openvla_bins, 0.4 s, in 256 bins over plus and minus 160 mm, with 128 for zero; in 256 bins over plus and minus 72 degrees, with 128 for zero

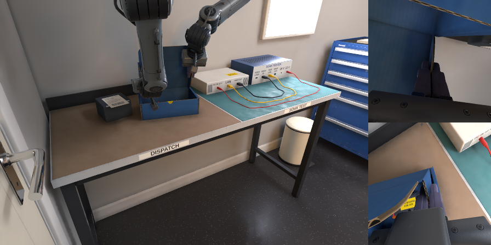R 29 -214 965, -11 44 89, 99 -5 14, 6. L -182 -172 939, -33 -26 91, -94 21 -28, 6. Base. Camera 434, -1 -88 -48

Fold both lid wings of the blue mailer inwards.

134 143 125 146 121 125 47 128 141 124 145 131 139 0 128 128 128
